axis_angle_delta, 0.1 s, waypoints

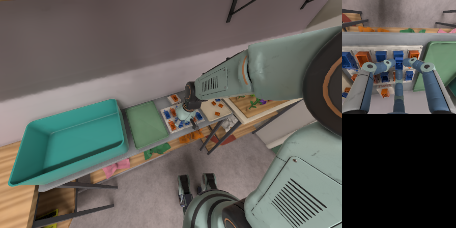R 365 136 54, 11 16 -98, 14 97 18, 19, tips 0 -18 146, 16 9 146, -15 9 146. Camera 50 206 592, 56 -3 -83, -6 -100 0

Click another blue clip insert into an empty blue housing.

position: 0.0 0.0 -0.1; rotation: 0.76 0.44 0.47 0.3; gripper: 0.4; thumb: 0.0 0.5 -0.2; index: -0.5 -0.3 -0.2; middle: 0.5 -0.3 -0.2
